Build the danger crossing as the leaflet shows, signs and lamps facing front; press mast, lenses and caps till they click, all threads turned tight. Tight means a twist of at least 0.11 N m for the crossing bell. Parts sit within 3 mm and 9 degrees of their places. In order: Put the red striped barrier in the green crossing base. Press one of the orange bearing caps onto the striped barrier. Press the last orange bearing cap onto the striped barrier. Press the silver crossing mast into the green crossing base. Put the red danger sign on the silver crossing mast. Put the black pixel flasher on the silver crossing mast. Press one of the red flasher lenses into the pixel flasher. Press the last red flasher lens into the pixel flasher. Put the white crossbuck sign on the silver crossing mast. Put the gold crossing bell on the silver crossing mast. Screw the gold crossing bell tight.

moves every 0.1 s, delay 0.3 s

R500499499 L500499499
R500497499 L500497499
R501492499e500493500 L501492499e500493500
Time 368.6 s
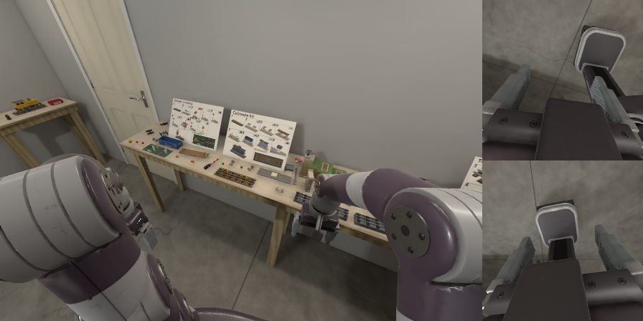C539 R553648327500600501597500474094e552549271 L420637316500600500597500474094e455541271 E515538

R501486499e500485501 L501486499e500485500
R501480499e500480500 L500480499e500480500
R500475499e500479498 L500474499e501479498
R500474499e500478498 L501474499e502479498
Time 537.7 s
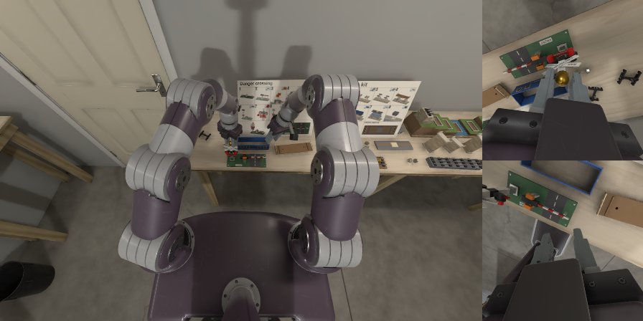C561 R530677371476597500583521552033e544572322 L483680368500600499415500552026e470575320 E500560

hold
L500499499500504500479
L500499499500523500500
L500499499500543500500
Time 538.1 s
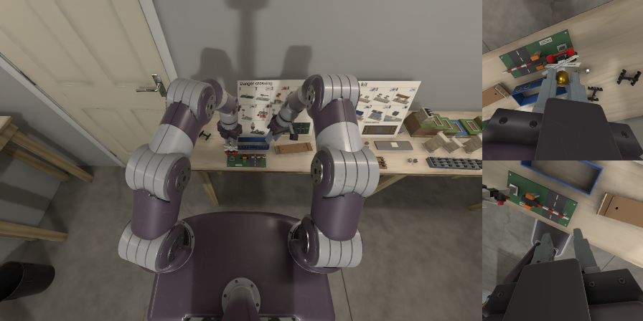C561 R530677371476597500583521552033e544572322 L483680368500600499414500552021e470574320 E500560

L499499499500553500500
L499499499499555500500
L499499499499555499500
L499499499500555499500
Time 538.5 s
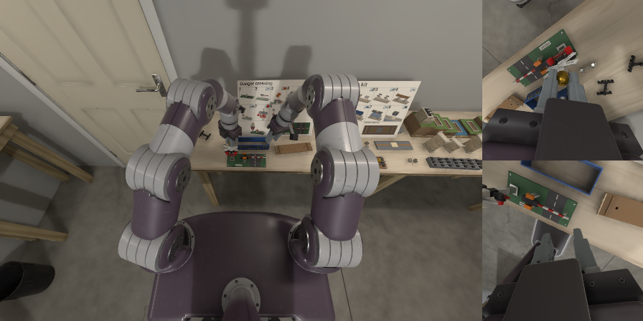C561 R530677371476597500583521552033e544572322 L483680368499600500444500583018e470574320 E500560

L499499499500555499500
L500499500500555500500
L500499500500555500500
L499499500500555500500
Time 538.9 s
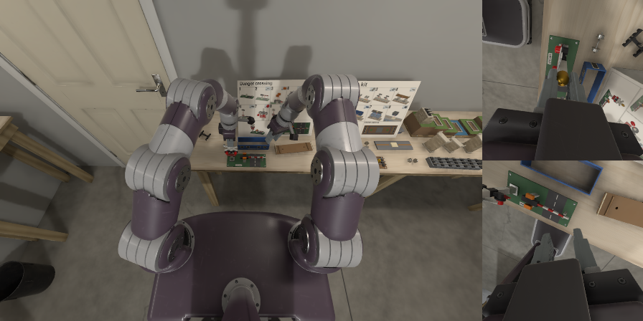C561 R530677371476597500583521552033e544572322 L483680368499600501523500597018e470574320 E500560

L500499500500555500500
L500499500500555500500
L500499500500555500500
L500499500500554500500
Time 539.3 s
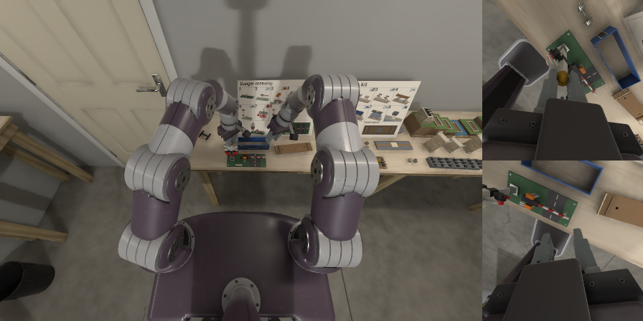C561 R530677371476597500583521552033e544572322 L483680368500600501587500550018e470574320 E500560

L500499500500555500500
L500499500500555500500
L501499500500555499500
L501499500500555499500
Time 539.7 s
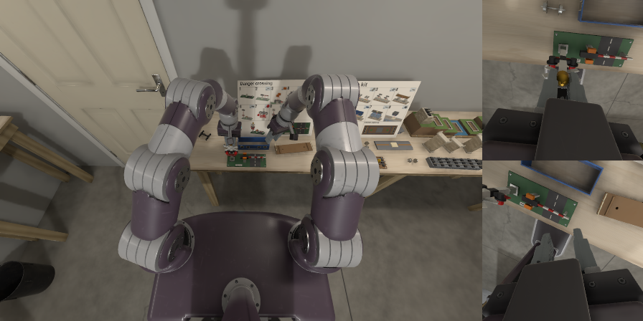C561 R530677371476597500583521552033e545572322 L483680368500600501595500470018e470574320 E500560

L501499500500556499500
L501499500500555500500
L501499500500555500500
L501499499500555499500
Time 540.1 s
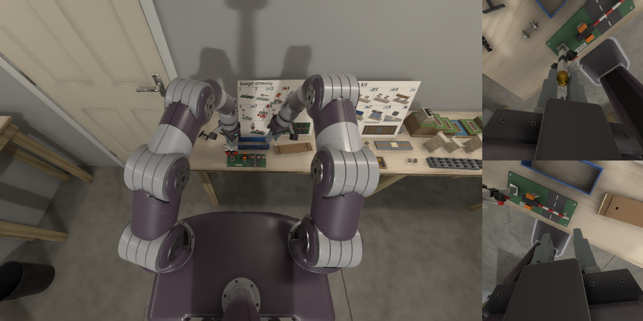C561 R530677371476597500583521552033e545572322 L483680368501600500543500410018e470574320 E500560

L501499499500555499500
L501499499500555500500
L501499499500555500500
L501499499500554499500
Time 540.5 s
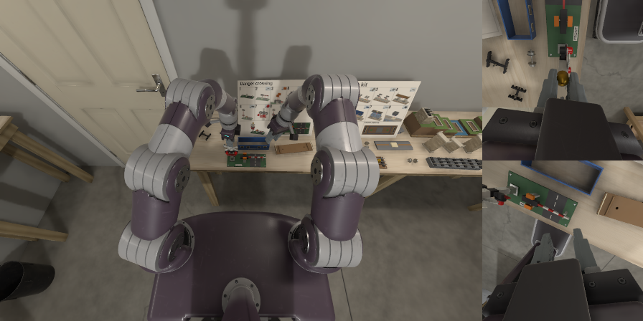C561 R530677371476597500583521552033e545572322 L483680368501600500463500407018e470575320 E500560

L500499499500555499500
L500499499500551499500
L500499499500532500500
L500499499500511500500
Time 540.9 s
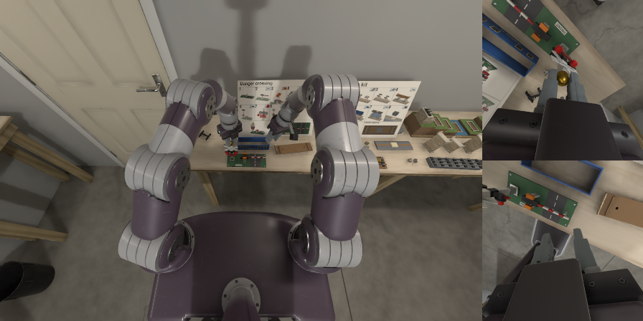C561 R530677371476597500583521552033e545572322 L483680368500600499407500464018e470575320 E500560

hold
hold
L500499499500500500510
L500499499500500500508
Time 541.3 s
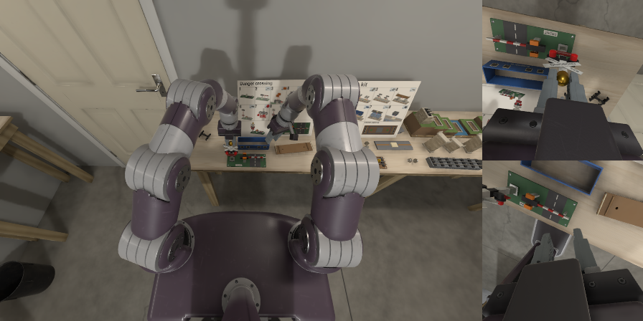C561 R530677371476597500583521552033e545572322 L483680368500600499400500502018e470575320 E500560

L500499498500496499500
L500499498500477500500
L499499499500457500500
L500500499500447500500
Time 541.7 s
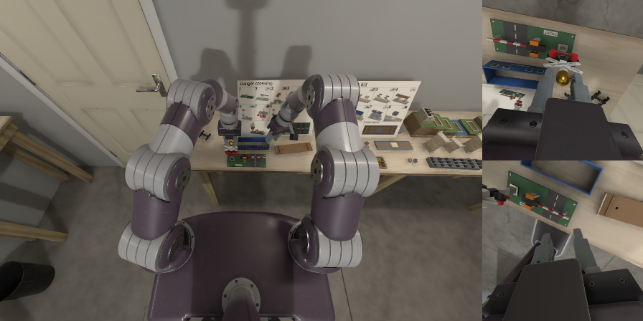C561 R530677371476597500583521552033e544572322 L483680368500600499400500502026e470575320 E500560

L500499499501446500500
L500499499500446501500
L499499499500446501500
L499500499500445500500
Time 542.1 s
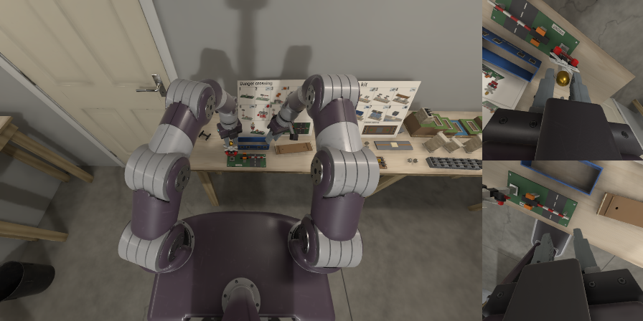C561 R530677371476597500583521552033e544572322 L483680368501600499419500442026e470575320 E500560

L500499499500445500500
L499499499500446500500
L499499499500446501500
L500499498500446501500
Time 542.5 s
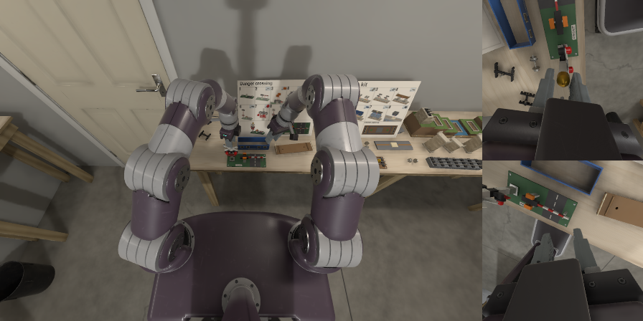C561 R530677371476597500583521552033e544572322 L483680368501600500487500401026e469575320 E500560

L500499499500445500500
L500499499500445500500
L499499499500445500500
L499499499501445500500
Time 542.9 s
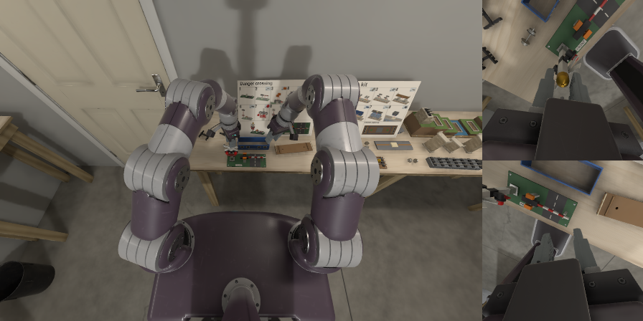C561 R530677371476597500583521552033e544572322 L483680368501600501563500423026e470574320 E500560

L499499499501445500500
L500499499500445500500
L500499499500446500500
L499499499500446501500
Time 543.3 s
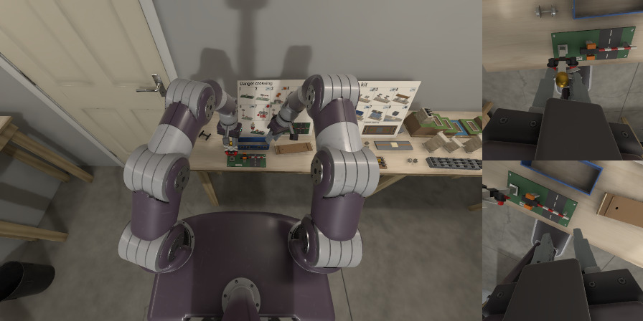C561 R530677371476597500583521552033e544572322 L483680368500600501600500494026e470574319 E500560

L499499499500446500500
L500499499500445500500
L499499499500445500500
L499499499501445501500
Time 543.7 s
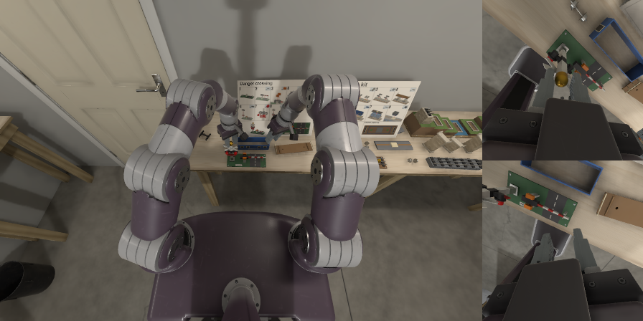C561 R530677371476597500583521552033e544572322 L483680369499600501573500568026e470575320 E500560

L500500498501446501500
L500499498500445500500
L500499499500445500500
L499499499501445500500
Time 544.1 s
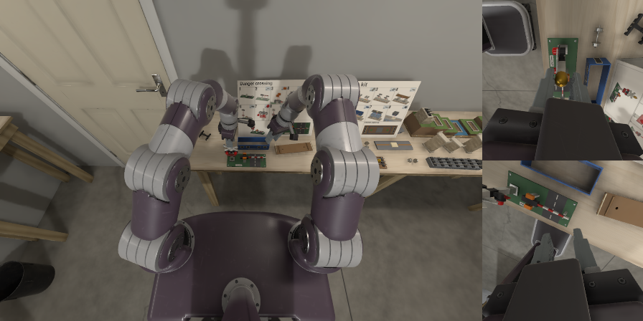C561 R530677371476597500583521552033e544572322 L483680369498600500499500600026e470575320 E500560

L499500499501449500500
L500499499500469500500
L500499499500489500500
hold
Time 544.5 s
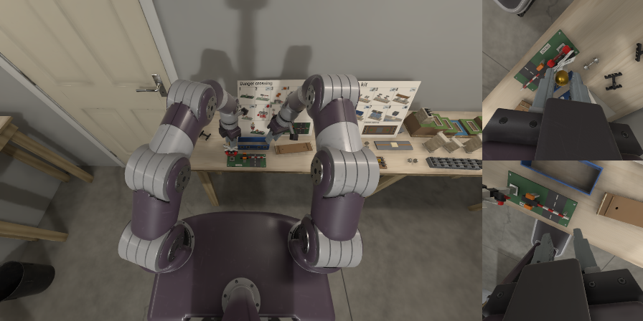C561 R530677371476597500583521552033e544572322 L483680368499600499427500568026e470575320 E500560

L500499498500500500495
hold
L499499499
hold
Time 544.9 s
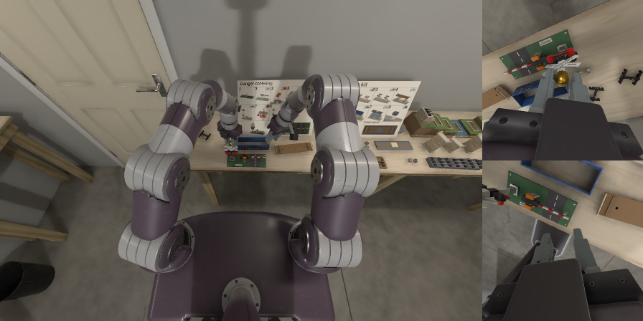C561 R530677371476597500583521552033e544572322 L483680368500600499415500553026e470575320 E500560

L499499499500504500479
L500499499500522500500
L500499499500541500500
L499499499500550500500
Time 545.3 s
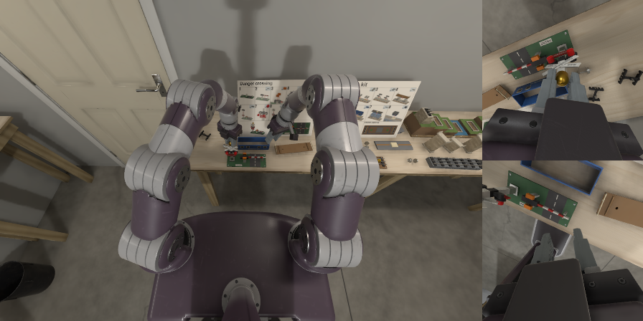C561 R530677371476597500583521552033e544572322 L483680368500600499416500554019e470575320 E500560

L499499499500553499500
L499499499500554499500
L499499500500553500500
L499499500500552500500
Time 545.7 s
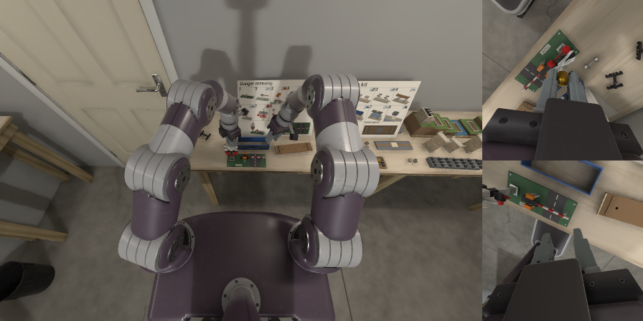C561 R530677371476597500583521552033e544572322 L483680368499600499461500592019e470575320 E500560

L499499500500552500500
L499499500500553500500
L499499500499553500500
L500499500499553500500
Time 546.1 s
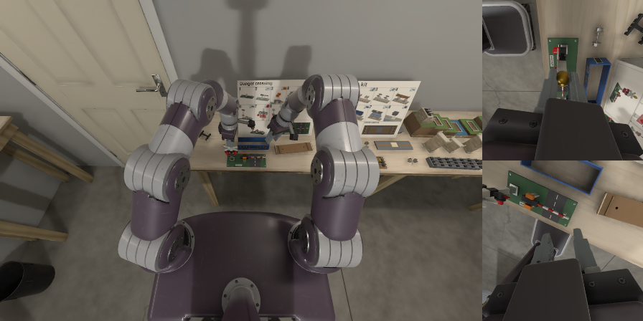C561 R530677371476597500583521552033e544572322 L483680368499600501539500592019e470575320 E500560

L500499500500553500500
L500499500500552499500
L500499501500552499500
Re500501500 L500499500500552500500e500499504
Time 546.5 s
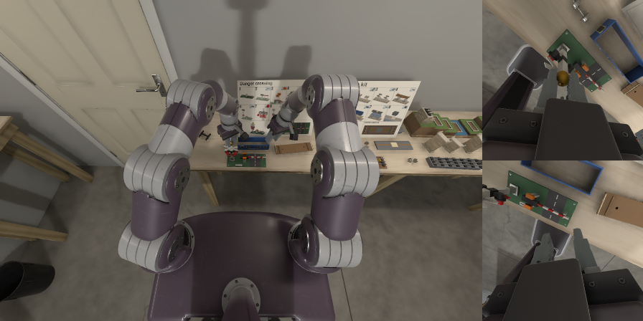C561 R530677372476597500583521552033e545572322 L483680368499600501593500538019e470575320 E500560

L500499500501552500500
L500499500500553499500
L500499500500553499500
L501499500500552499500
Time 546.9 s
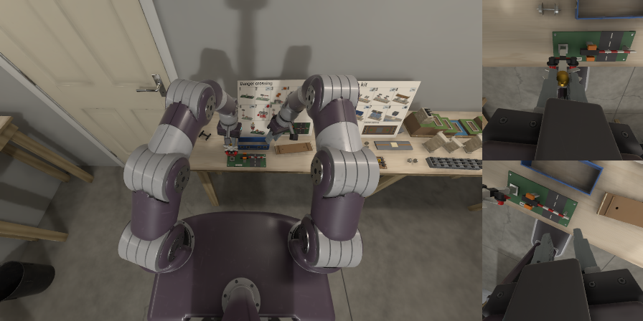C561 R530677372476597500583521552033e544573322 L483681368500600501592500461019e470575320 E500560

L501499500500553499500
L501499500500553499500
L501499500500549499500
L501499500500530500500
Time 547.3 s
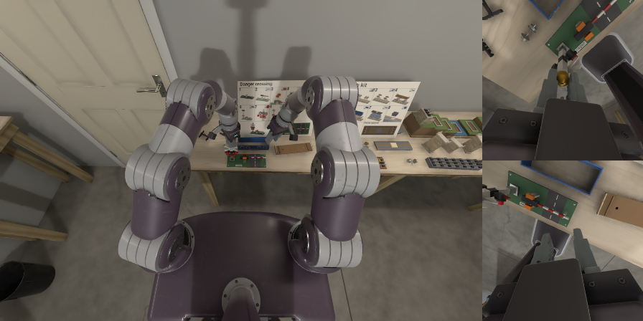C561 R530677371476597500583521552033e545573322 L483681368501600500537500407019e470575320 E500560

L500499500501511500500
hold
hold
L500499500500515500500
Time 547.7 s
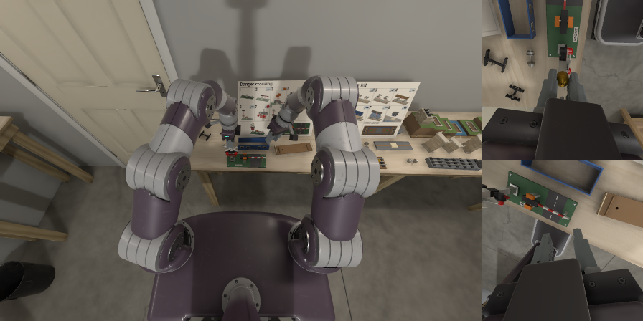C561 R530677371476597500583521552033e545573322 L483681368501600499482499402019e470575321 E500560

L500499500500527499500
L500499500500520499500
L500499500501507500500
hold
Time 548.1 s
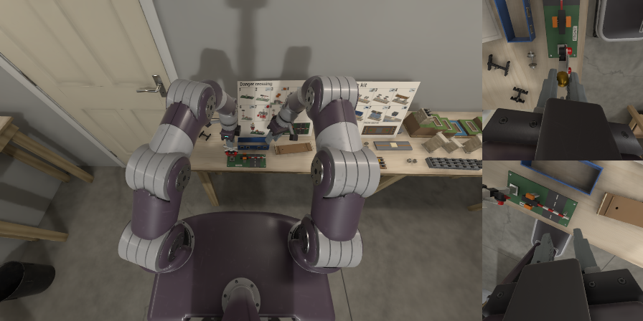C561 R530677371476597500583521552033e544573322 L483681368501600499467499406019e470575321 E500560

hold
L500499500500514500500
L500499500500526500500
L500499500501520499500
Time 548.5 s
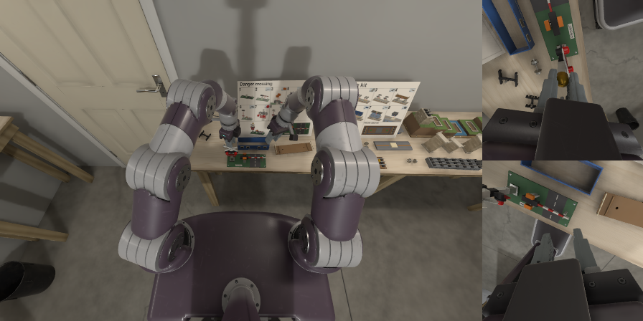C561 R530677371476597500583521552033e545573322 L483681368501600499456500410018e470575321 E500560

L500499500501508499500
hold
hold
L500499500500523500500
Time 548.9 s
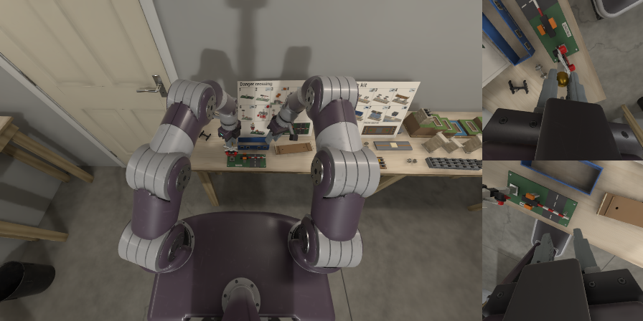C561 R530677371476597500583521552033e545573322 L483681368501600499435500424018e470575321 E500560

L500499500500545500500
L500499500500553500500
L500499500501550499500
L500497499501532499500
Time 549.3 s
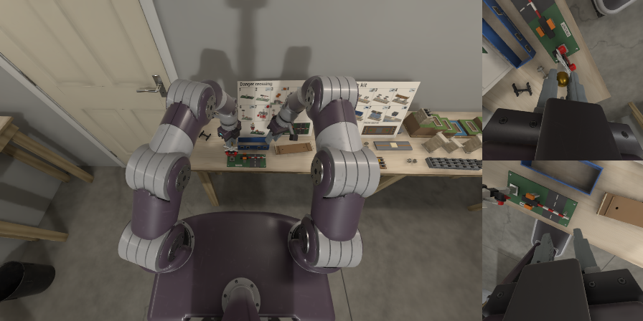C561 R530677371476597500583521552033e545573322 L483681368501600498420500440019e470576321 E500560

L500496498500512500500
hold
hold
hold
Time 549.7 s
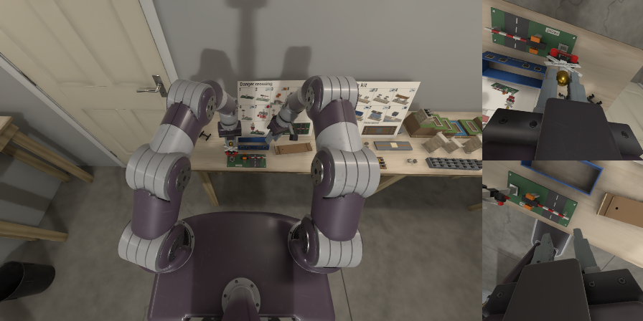C561 R530677371476597500583521552033e545573322 L483681368500600499400500493019e470575320 E500560

L500496499500500500510
L500496499500500500508
hold
hold
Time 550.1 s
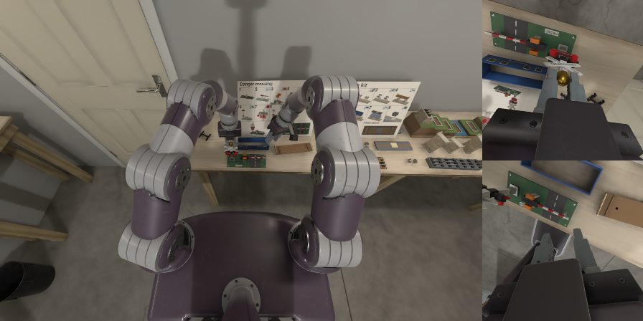C561 R530677371476597500583521552033e545573321 L483681368500600499400500494027e470575320 E500560

hold
hold
hold
hold
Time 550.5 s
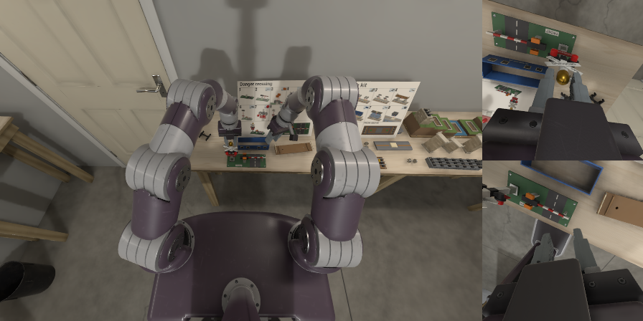C561 R530677371476597500583521552033e544573322 L483680368500600499400500494027e470575320 E500560

hold
hold
hold
L499499498
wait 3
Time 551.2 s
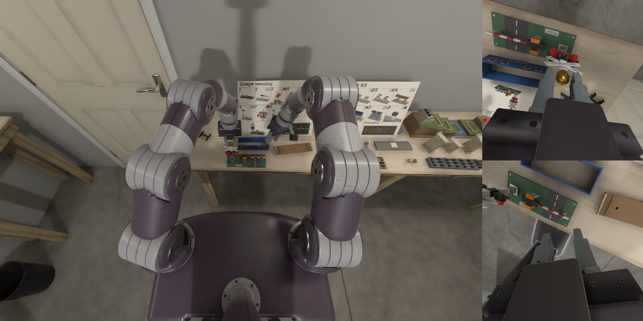C561 R530677371476597500583521552033e544573322 L483681368500600499400500494027e470575320 E500560

R502497498 L500490499
R505494497500500500510 L500480498500498500500e497492492
R509491495 L500472494500493500500
R511489494500500500524 L500468490500487500500
R511488495 L500467488500483500500
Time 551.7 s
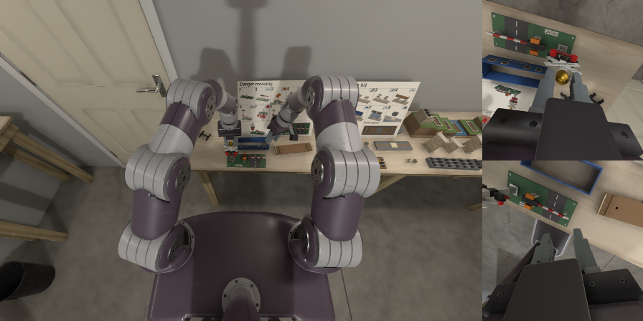C561 R531677371476597500583521552033e545572321 L483678368500600499400500494027e469573318 E500560

R510491495500500500528 L501471488500482500500
R508493496 L501474489499483500500
R505495497 L500477490499485500540
R502497498 L499482493499489501540
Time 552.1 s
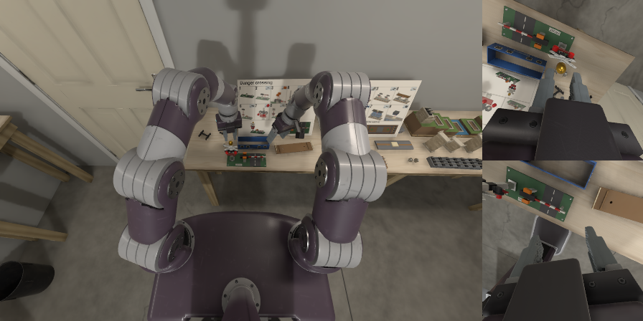C561 R535671370476597500583521552081e548568318 L483663365500600500403500474027e468562312 E500560

L499488495500492501540
L500493496500496500527
hold
hold
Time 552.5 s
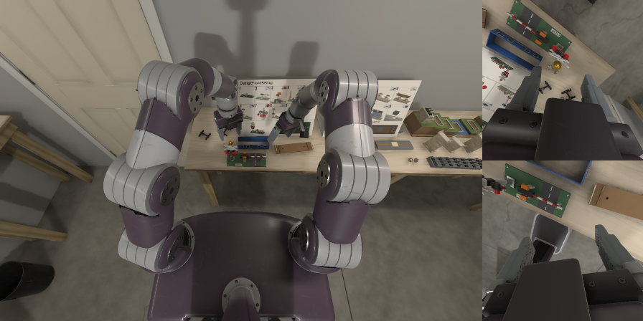C561 R537669369476597500583521552094e549567318 L483654361500600499410500456067e467557307 E500560

hold
hold
hold
hold
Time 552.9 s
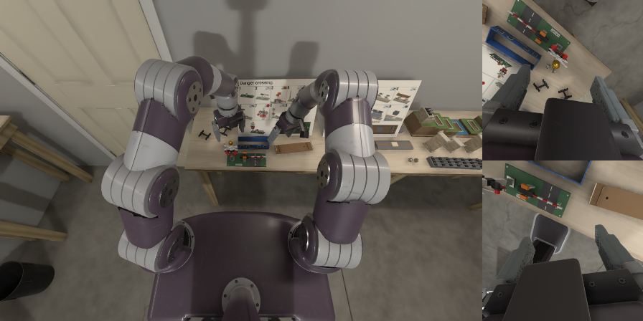C561 R537669369476597500583521552094e549567318 L484653361500600499411500454094e467556307 E500560

hold
R499499499
hold
hold
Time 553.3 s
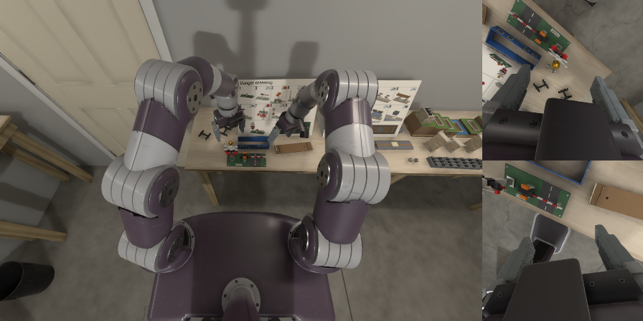C561 R537669369476597500583521552094e549567318 L484654361500600499411500454094e467556307 E500560

hold
hold
hold
hold
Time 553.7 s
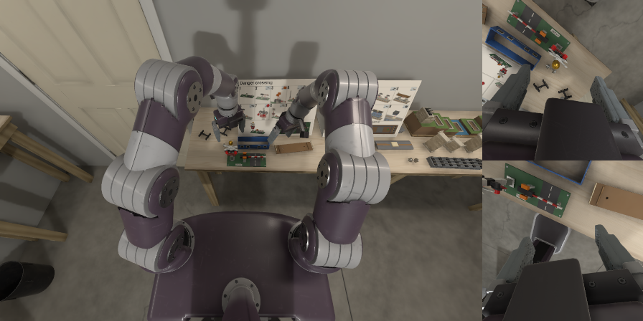C561 R537669369476597500583521552094e549567318 L484654361500600499411500454094e467556307 E500560

done
